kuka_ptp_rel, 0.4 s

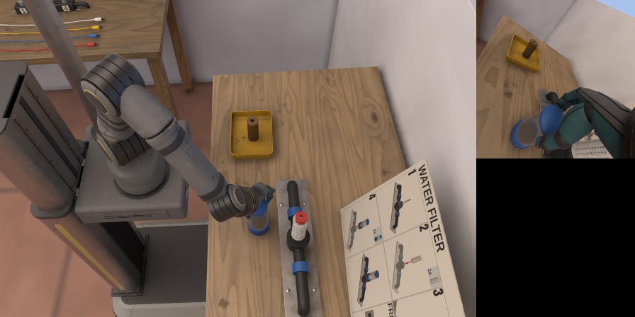R joints 52 13 14 129 49 47 -123, 363 -107 121, 0 -1 -100, 67 74 0, 50, tips 13 6 105, 18 70 106, 4 68 106. Torso joints 563. Base. Camera 364 -583 1053, -4 55 -83, 100 -2 -6

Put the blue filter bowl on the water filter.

PTP_REL {A1 -0.06, A2 0.12, A3 0.02, A4 -0.11, A5 0.00, A6 -0.06, A7 0.05}
GRIP(43.4)
SET_thumb({thumb_x 0.1, thumb_y 3.9, thumb_z 0.0})
SET_index({index_x 0.0, index_y -3.6, index_z 0.1})
SET_middle({middle_x 0.0, middle_y 0.6, middle_z -0.6})
